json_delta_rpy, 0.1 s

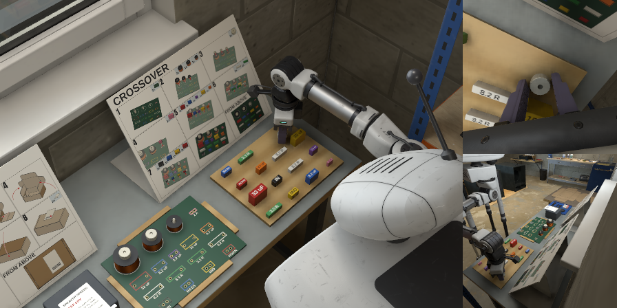R 733 -300 794, 0 -1 -100, 72 -70 0, 33. Base. Camera -130 546 2180, 50 -39 -77, -61 -79 0

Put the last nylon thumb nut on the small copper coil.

{"arm": {"grip": 0.00}}
